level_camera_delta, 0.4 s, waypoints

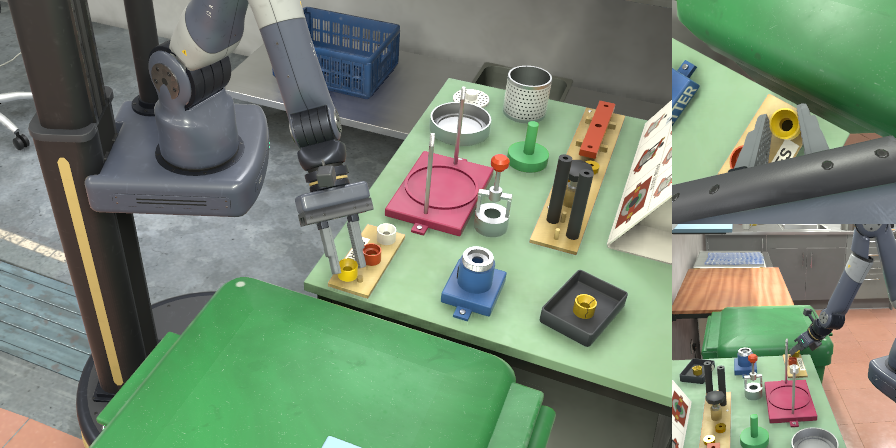R 19 880 990, 23 75 -62, -94 0 -35, 31. Base. Camera 1768, 0 63 78, 100 0 0

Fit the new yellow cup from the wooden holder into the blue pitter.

R510460500500500500496 B500500500
